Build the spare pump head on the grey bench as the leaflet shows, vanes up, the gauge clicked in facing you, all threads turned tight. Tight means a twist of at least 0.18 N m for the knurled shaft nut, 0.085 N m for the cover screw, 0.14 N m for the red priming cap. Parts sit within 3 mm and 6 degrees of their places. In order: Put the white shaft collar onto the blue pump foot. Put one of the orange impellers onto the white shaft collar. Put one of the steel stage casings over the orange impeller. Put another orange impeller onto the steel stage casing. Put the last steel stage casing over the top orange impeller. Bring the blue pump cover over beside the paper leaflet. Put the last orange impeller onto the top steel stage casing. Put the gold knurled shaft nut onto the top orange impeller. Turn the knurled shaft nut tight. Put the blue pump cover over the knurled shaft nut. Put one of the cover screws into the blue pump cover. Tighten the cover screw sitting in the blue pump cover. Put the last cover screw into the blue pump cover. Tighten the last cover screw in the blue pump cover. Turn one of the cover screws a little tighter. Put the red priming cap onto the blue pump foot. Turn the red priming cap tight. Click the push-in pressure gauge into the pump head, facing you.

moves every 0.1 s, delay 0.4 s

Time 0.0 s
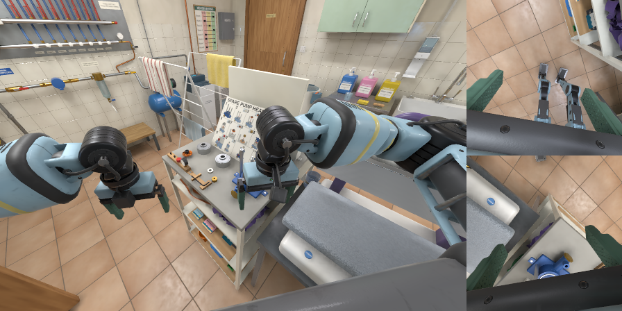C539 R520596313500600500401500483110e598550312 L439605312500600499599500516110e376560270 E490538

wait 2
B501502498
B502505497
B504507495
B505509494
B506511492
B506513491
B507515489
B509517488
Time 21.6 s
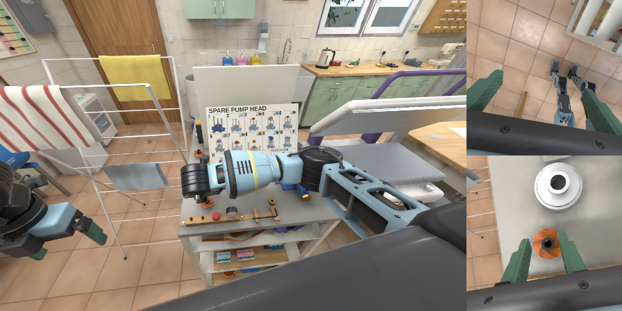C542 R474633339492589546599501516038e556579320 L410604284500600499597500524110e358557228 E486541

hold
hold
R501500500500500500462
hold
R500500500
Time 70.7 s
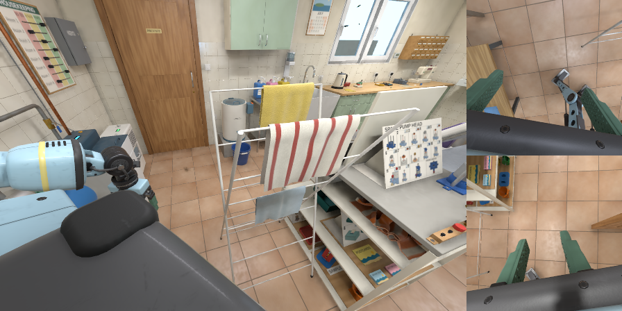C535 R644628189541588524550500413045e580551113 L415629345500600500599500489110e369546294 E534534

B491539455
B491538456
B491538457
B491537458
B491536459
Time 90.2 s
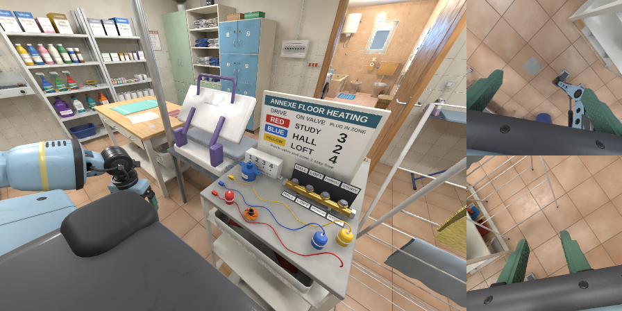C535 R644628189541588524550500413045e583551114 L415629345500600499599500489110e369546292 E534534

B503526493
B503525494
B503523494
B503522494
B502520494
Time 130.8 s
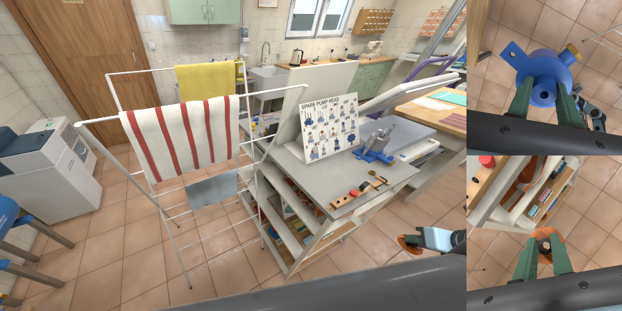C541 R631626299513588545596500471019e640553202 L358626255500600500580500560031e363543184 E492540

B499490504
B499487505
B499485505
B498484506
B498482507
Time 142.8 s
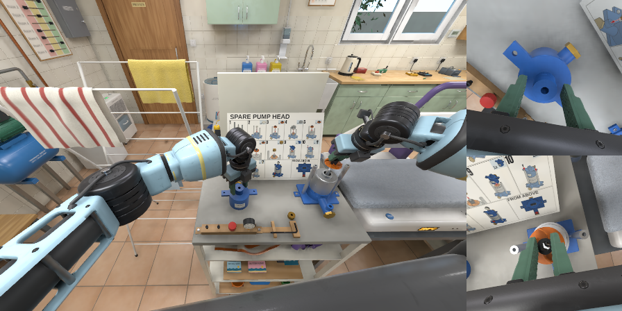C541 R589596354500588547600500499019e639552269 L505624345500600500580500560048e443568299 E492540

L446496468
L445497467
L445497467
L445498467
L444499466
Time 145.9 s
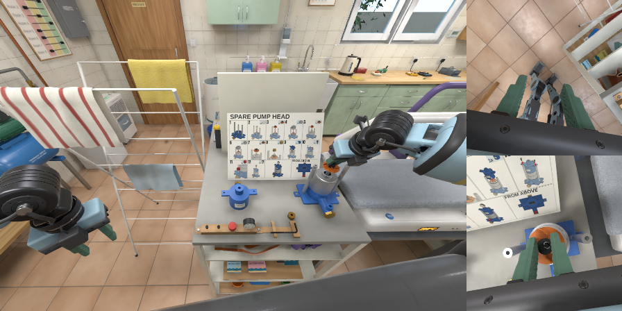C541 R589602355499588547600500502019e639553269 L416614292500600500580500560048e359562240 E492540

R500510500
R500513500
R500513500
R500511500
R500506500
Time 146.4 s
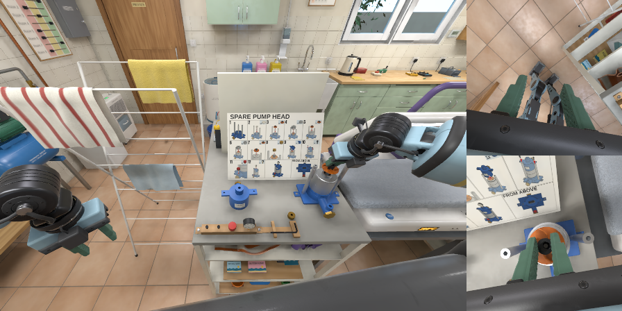C541 R589605355499588547600500502019e639553269 L416614292500600500580500560048e359562240 E492540

R500502500
hold
hold
R500500500500500500511
hold
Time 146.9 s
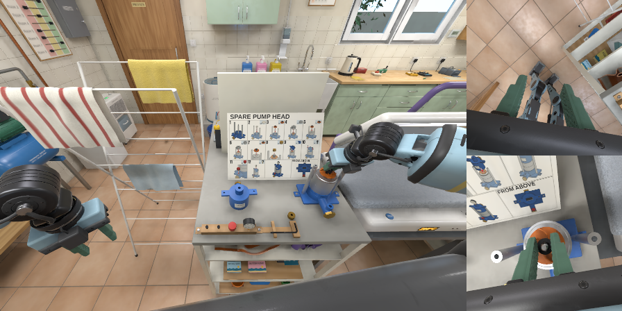C541 R589609355499588547600500502019e639554270 L416614292500600500580500560048e359562240 E492540

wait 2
R500500499
R500497498
R500493496
R498490487
R495491477498500500500
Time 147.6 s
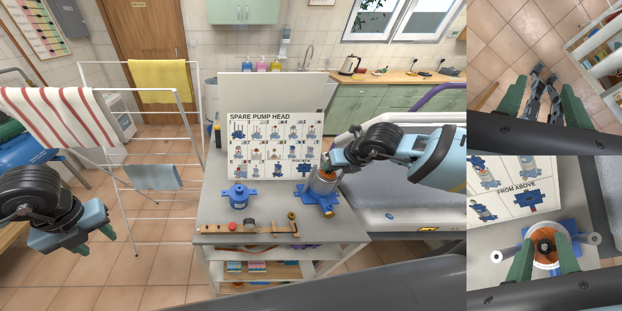C541 R589609355499588547600500502030e639554270 L416614292500600500580500560048e359562240 E492540

R487501470494500500500
R478515468489500500520
R468530471484501500500
R461539475480501499500e480505539
R458543477478501499500
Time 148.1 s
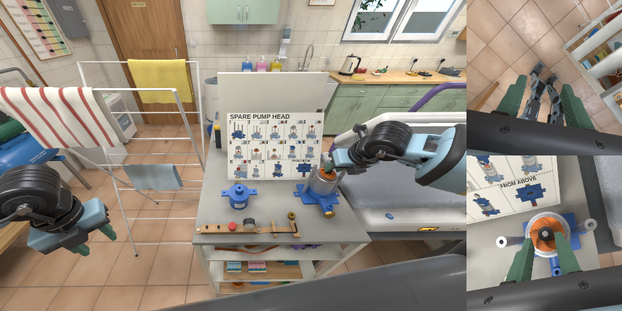C541 R586606346499590543600500502030e641554266 L416614292500600500580500560048e359562240 E492540

R459541479480501499500
R463535481485500500500
R468525485490500500500
R477515489
R486507494
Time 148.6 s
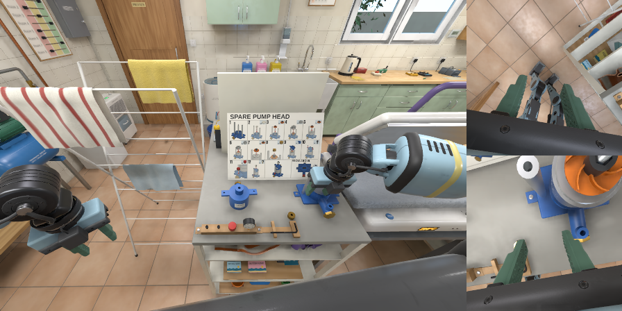C541 R568624333500599513600500501050e630558285 L416614292500600500580500560048e359562240 E492540

R494502498500500501500
hold
hold
R500500500
R500501500500500500492
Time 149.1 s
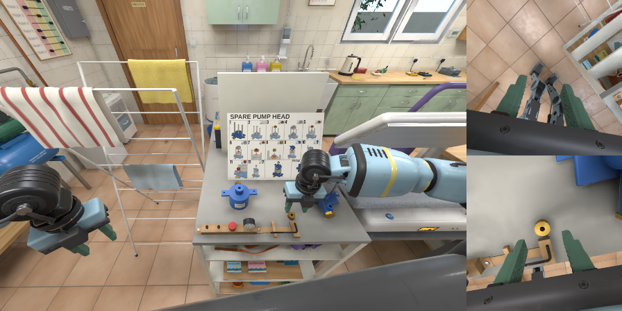C541 R555634327500600501600500501050e623562293 L416614292500600500580500560048e359562240 E492540

R501506501
R501513503
R501520503
R501523502e495506504
R500519501500501500500
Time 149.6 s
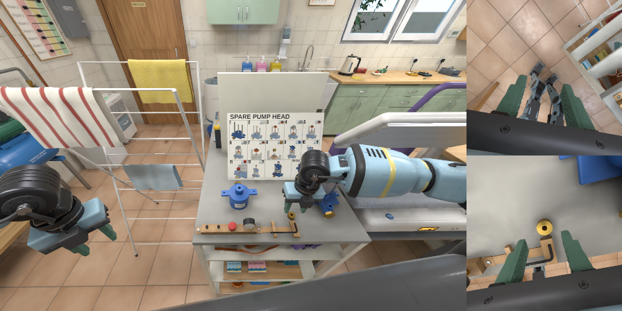C541 R555635327500600500600500500042e623563293 L416614292500600500580500560048e359562240 E492540

R500513500
R500506500500500500500
hold
R500500500
R500500500500500500460
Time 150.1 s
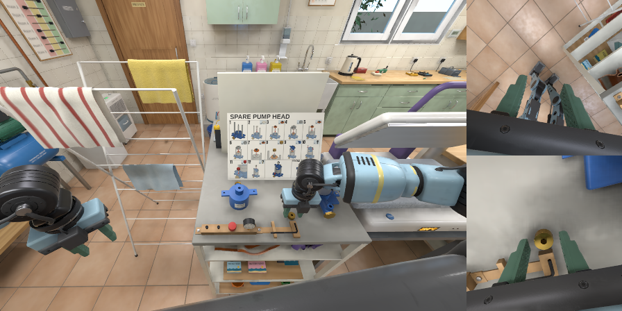C541 R555645328500600500600500499042e621566294 L416614291500600500580500560048e359562240 E492540

R500500500500500500460
R500500500500500500467
hold
hold
hold
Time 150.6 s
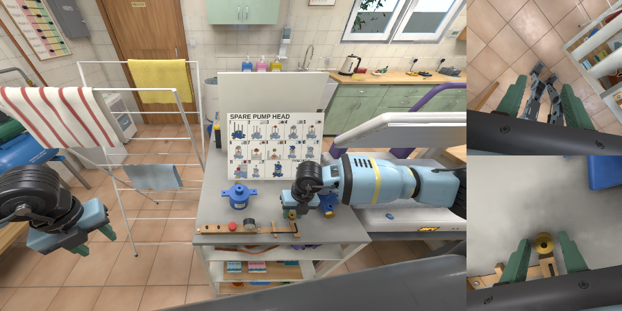C541 R555646328500600500600500500027e621566294 L416614291500600500580500560048e359562240 E492540

R500495500
R501489500500498500500
R502482502500491500500
R504477504500483500500
R507475506500471500500
R511477508500460500500
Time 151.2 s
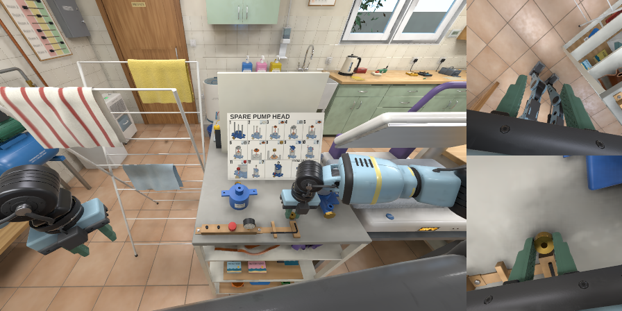C541 R555643328500600500600500501025e622565293 L416614291500600500580500560048e359562240 E492540

R513478509500453500500
R513479510500450500500e505487496
R513480510500449500500e504487496
R513479510500449500500e504490495
R513479510500449500500e504491495
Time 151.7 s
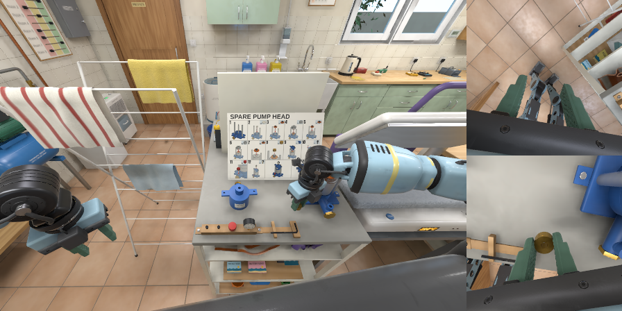C541 R560631331500600500581500558025e625560291 L416614291500600500580500560048e359562240 E492540

R513480510500449500500e504492496
R513480510500448500500e504493496
R513479510500448500500e504493496
R513479510500449500500e503493496
R514480510500449499500e502494497
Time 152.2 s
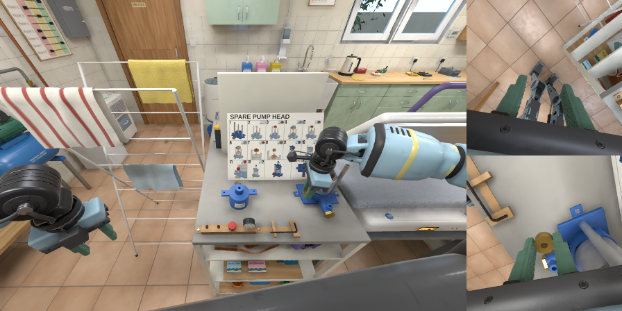C541 R567620337500600500499500600025e627554289 L416614292500600500580500560048e359562240 E492540

R513479511501449500500e502493497
R513480510500448500500
R514480510500449500500
R515480511500451500500
R518485513500459500500
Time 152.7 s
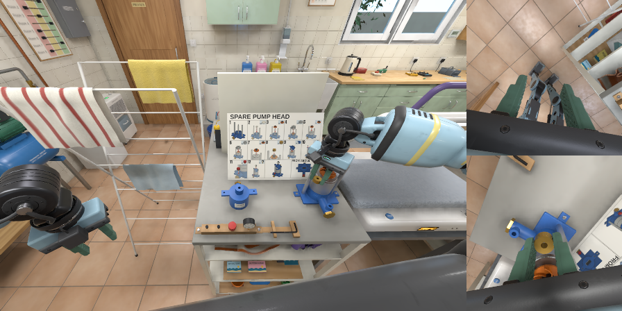C541 R575607343500600500412500547025e629550287 L416614292500600500580500560048e359562240 E492540

R520492516500469500500
R520500516500481500500
R518507513500491499500
R511509508
R505507504501499500500
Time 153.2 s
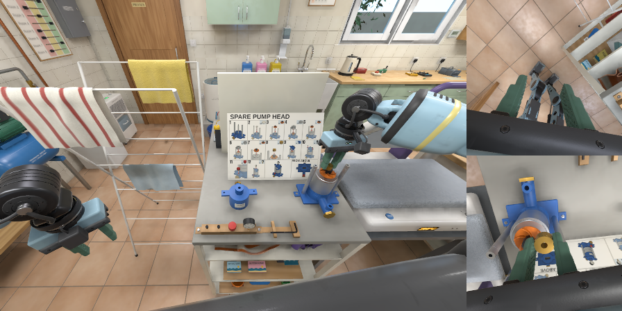C541 R585599351499600499403499474025e629549286 L416614292500600500580500560048e359562240 E492540

R502504502
hold
hold
hold
R500502500
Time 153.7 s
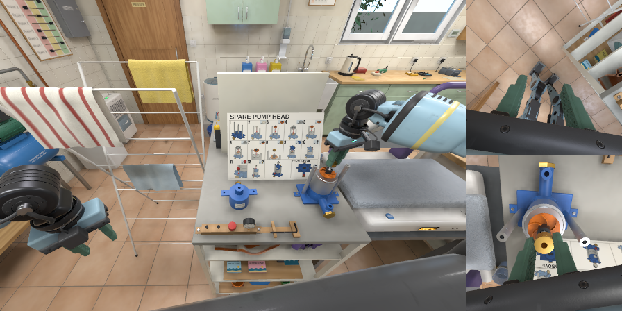C541 R589603354499600500405499469025e629550286 L416614292500600500580500560048e359562240 E492540

R500504500
R500507500
R499508500
R499507500
R500505500
hold
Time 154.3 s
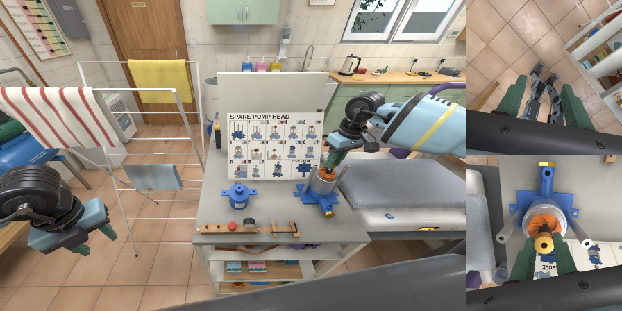C541 R589605354499600500405499469025e629551287 L416614292500600500580500560048e359562240 E492540

hold
R500500500
hold
hold
hold
R500501501500524500504
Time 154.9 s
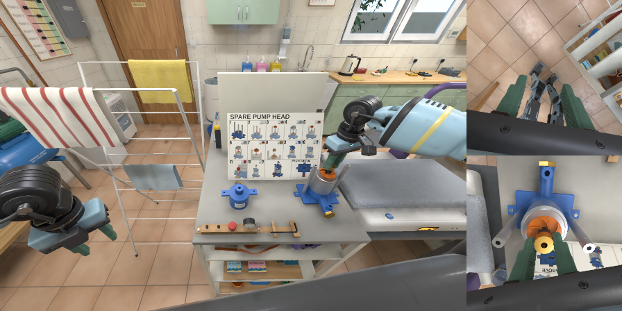C541 R589607354500600500405500469025e629551286 L416614292500600500580500560048e359562240 E492540

R500502501500549500500
R500502501500558500500
R500502501500558500500
R500502501500558500500e500498500
R500502501500558500500
R500502501500558500500
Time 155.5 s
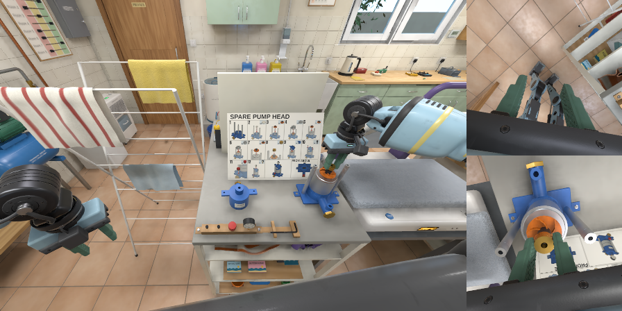C541 R589607354500600500401500516025e629552287 L416614292500600500580500560048e359562241 E492540

R500502501500559500500
R500502501500558500500
R500502501500558500500e500498500
R500502501500559500500
R500502501500559500500
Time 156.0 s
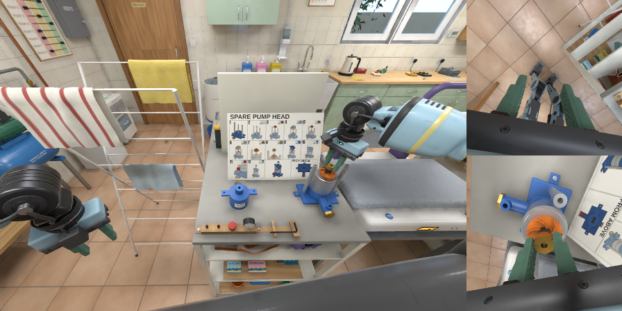C541 R589607354500600500469500595025e629552287 L416614292500600500580500560048e359562241 E492540

R500502501500558500500
R500502501500558500500
R500502501500558500500e500498500
R500502501500558500500
R500502501500558500500
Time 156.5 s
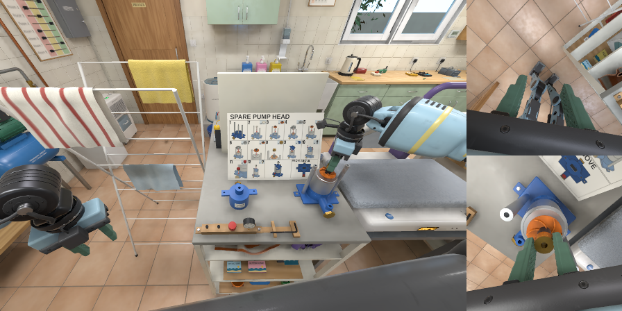C541 R589607354500600500571500571025e629552287 L416614292500600500580500560048e359562241 E492540

R500502501500559500500
R500502501500559500500
R500502501500558500500e500498500
R500502501500558500500
R500502501500559500500
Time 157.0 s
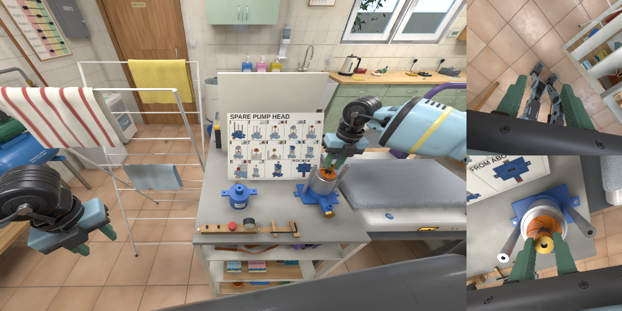C541 R589607354500600500591500459025e629552287 L416614292500600500580500560048e359562240 E492540

R500502501500559500500
R500502501500558500500
R500502501500558500500e500498500
R500502501500550500510
R500502500500509500509
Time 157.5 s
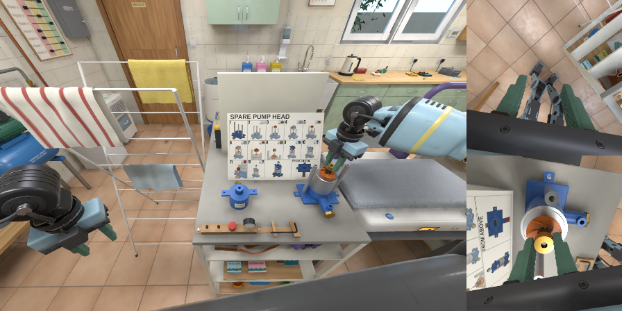C541 R589607354500600500515500401025e629551287 L416614292500600500580500560048e359562240 E492540

R500502500500465500500
R500500500500445500500
R500499500500442500500
R500499500500441500500e499497501
R500500500500441500500
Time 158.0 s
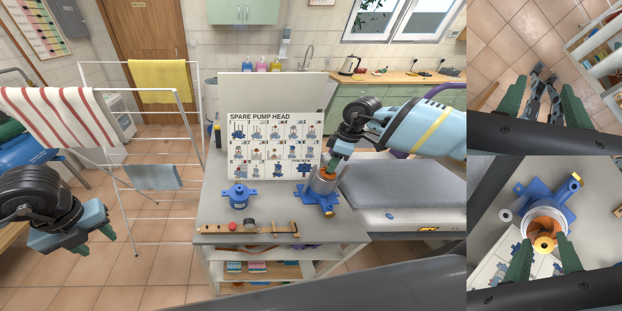C541 R589607353500600500458500409034e629551286 L416614292500600500580500560048e359562240 E492540

R500500500500441500500
R500501500500441500500
R500500500500441500500
R500500500500441500500e500498500
R500500500500441500500
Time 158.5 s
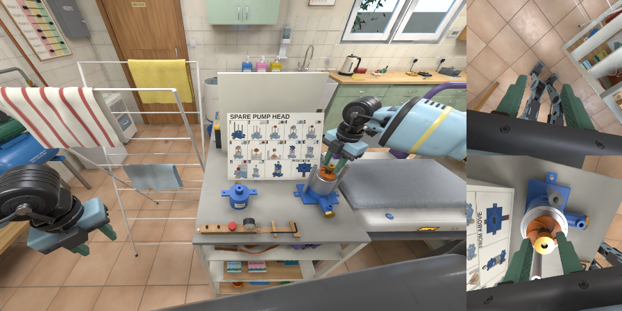C541 R589607354500600500562500421034e629551287 L416614292500600500580500560048e359562240 E492540

R500500500500441500500
R500500500500441500500
R501500500500442500500
R501500500500443500500e501498499
R500500500500443500500
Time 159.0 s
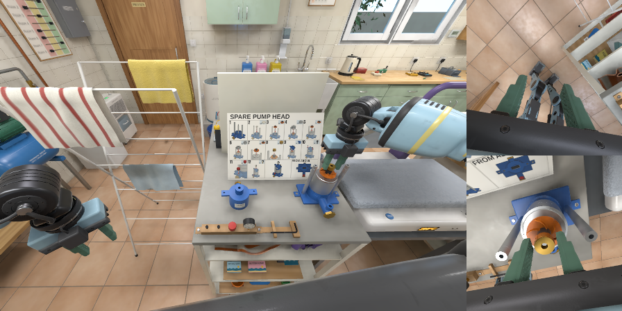C541 R589607354500600500598500521034e629551287 L416614292500600500580500560048e359562240 E492540

R499500500500444500500
R500500500500444500500
R500500500500444500500
R500500500500444500500e500498499
R500500500500444500500
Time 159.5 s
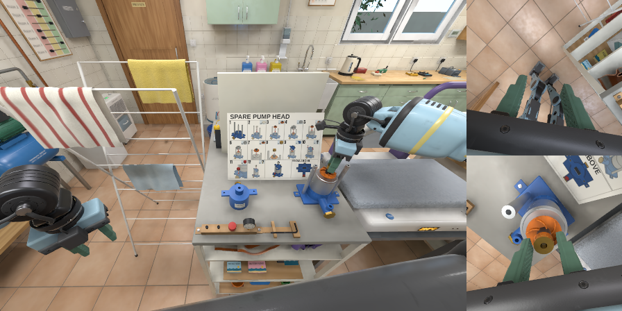C541 R589607353500600500516500599034e629551286 L416614292500600500580500560048e359562240 E492540

R500500500500444500500
R500502500499444500500
R500500500500444500500
R500499500500444500500e500498500
R500500500500444500500
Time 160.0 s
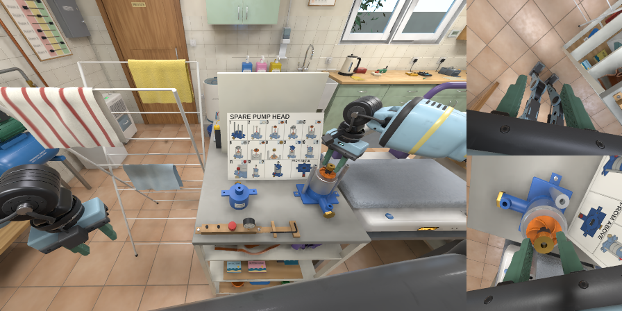C541 R589607354500600501421500562034e629552287 L416614292500600500580500560048e359562241 E492540

R500500500500455500500
R500500499500477500500
R500500500
R500500500500499500500
hold
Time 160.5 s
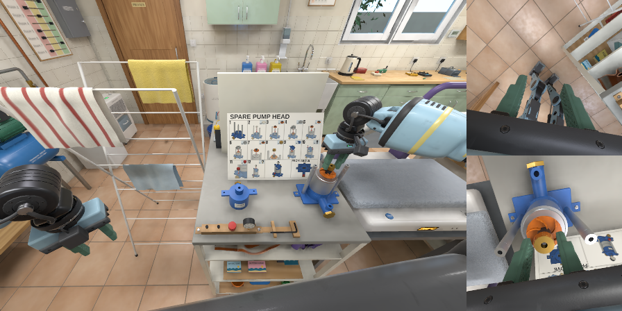C541 R589607354499600500404499474034e629552287 L416614292500600500580500560048e359562240 E492540

hold
R500500500500524500484
R500500500500548500500
R500500500500556500500e500497500
R500500500500556500500
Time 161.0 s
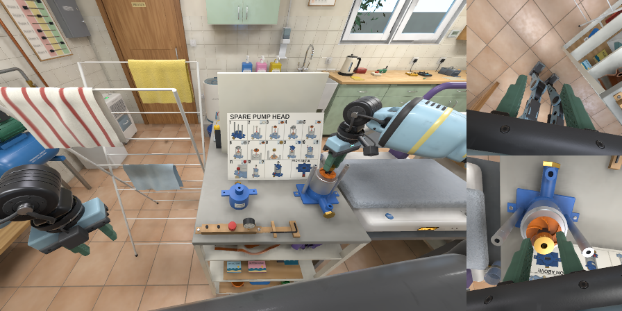C541 R589607354499600500408499462034e629552287 L416614292500600500580500560048e359562240 E492540

R500500500500556500500
R500500500500556500500
R500500500500556500500
R500500500500556500500
R500500500500556500500e500497500
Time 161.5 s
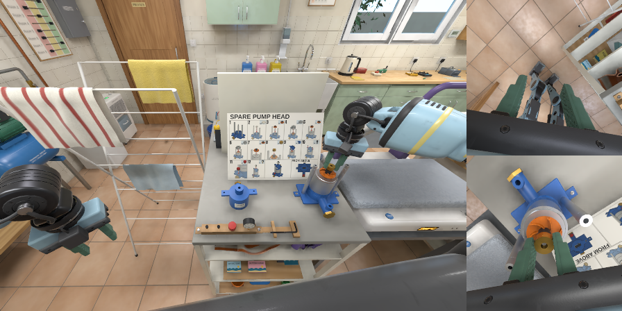C541 R589607354500600500417500556025e629552286 L416614292500600500580500560048e359562240 E492540

R500500500500556500500
R500500500500556500500
R500500500500556500500
R500500500500557500500
R500500500500558500500e500497500
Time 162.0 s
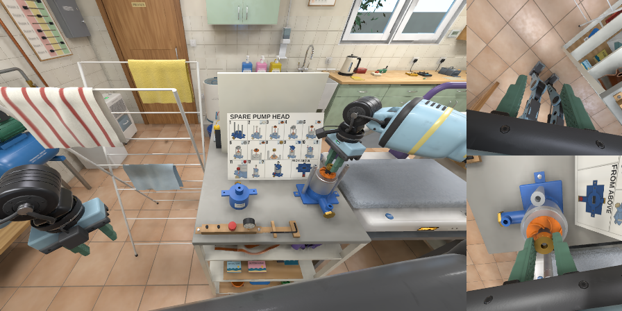C541 R589607354500600500509500600025e629551286 L416614292500600500580500560048e359562240 E492540

R500500500500558500500
R500500500500557500500
R500500500500557500500
R500500500500558500500
R500500500500558500500e500498500
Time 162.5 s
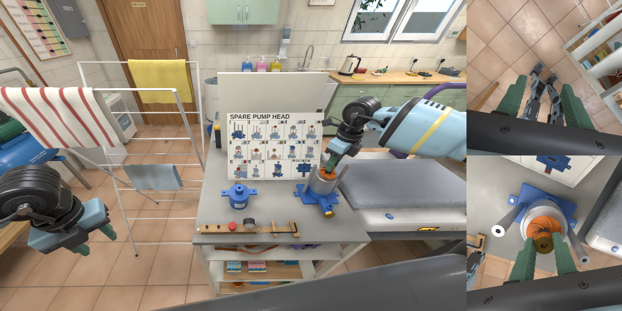C541 R589607354501600500592499539025e629551287 L416614292500600500580500560048e359562240 E492540

R500500500500559500500
R500500500500559500500
R500500500500559500500
R500500500500559500500
R500500500500557500500e500497499
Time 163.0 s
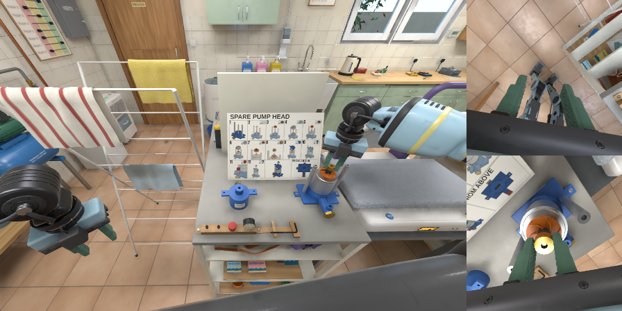C541 R589607353500600500569499428024e629551287 L416614292500600500580500560048e359562240 E492540

R500500500500557500500
R500500500500558500500
R500500500500544500510
R500500500500500500500
R500500500500459500500
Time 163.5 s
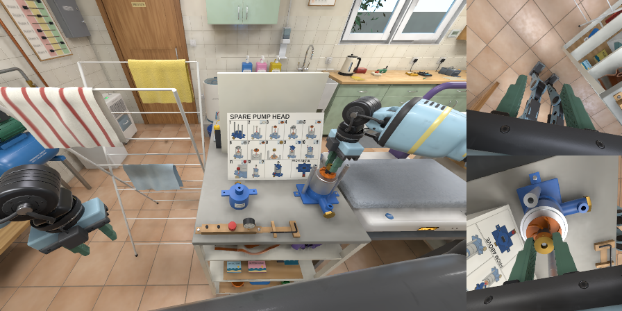C541 R589607354500600500478500402024e629551287 L416614292500600500580500560048e359562240 E492540

R500500500500443500500e500498500
R500500500500441500500
R500500500500441500500
R500500500500441500500
R500500500500441500500
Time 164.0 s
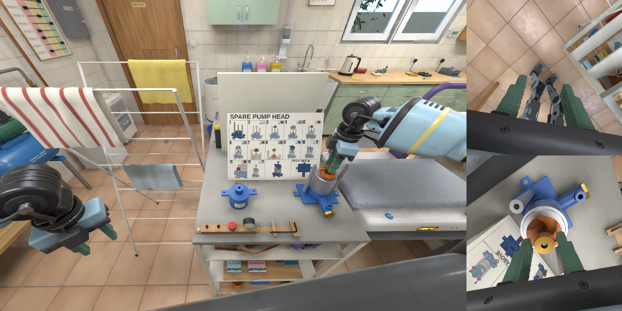C541 R589607354500600499493499400034e629551287 L416614292500600500580500560048e359562241 E492540

R500500500500441500500e500498500
R500500500500441500500
R500500500500441500500
R500500500500441500500
R500500500500441500500
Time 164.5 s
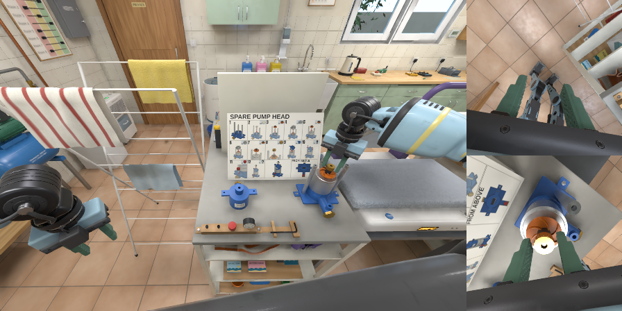C541 R589607354500600499591499459034e629552287 L416614292500600500580500560048e359562240 E492540

R500500500500441500500e501498499
R500500500500442501500
R500500500500443501500
R500500500500443500500
R500500500500444500500
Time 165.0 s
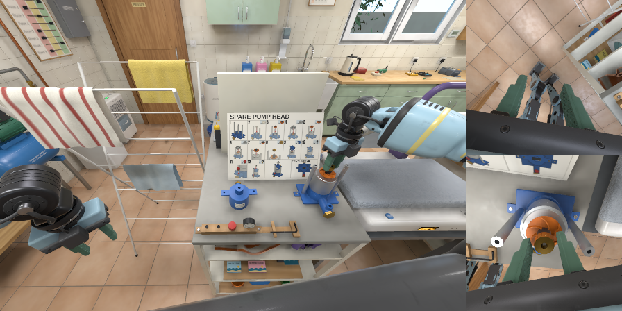C541 R589607354501600500583499556034e629552287 L416614292500600500580500560048e359562240 E492540

R500500500500444500500e500498499
R500500500500444500500
R500500500500444500500
R500502500500444500500
R500499501500444500500
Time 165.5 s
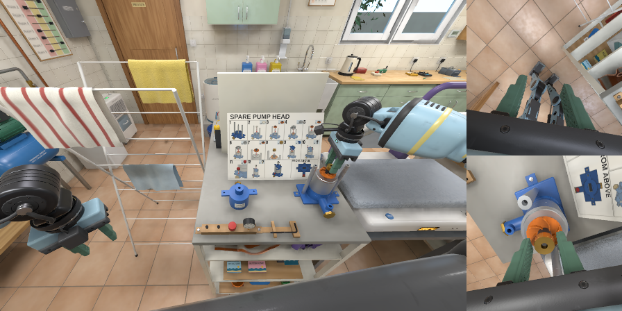C541 R589607354500600500480500598034e629552287 L416614292500600500580500560048e359562241 E492540

R500499500500444500500e500497500
R500500500500444500500
R500500500500444500500
R500500500500444500500
R500500500500459500500
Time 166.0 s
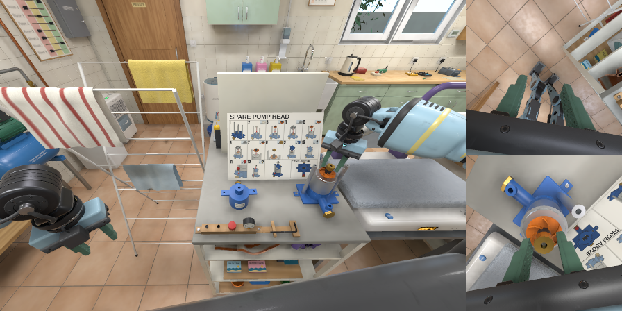C541 R589608354500600500405500531034e629552287 L416614292500600500580500560048e359562241 E492540

R500500500500481500500
hold
hold
R500500500500505500484
R500500500500524500500
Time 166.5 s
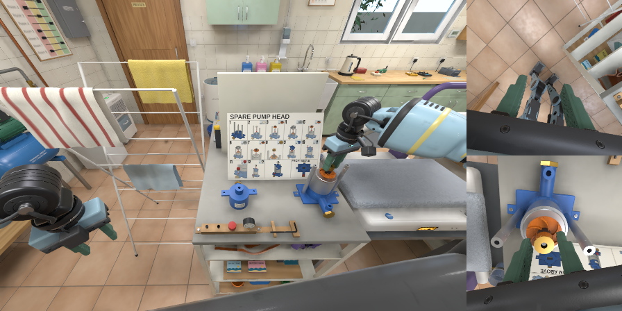C541 R589608354500600500407500463034e629552287 L416614292500600500580500560048e359562241 E492540

R500500500500545500500e501497500
R500500500500554500500
R500500500500556500500
R500500500500556500493
R500500500500556500500
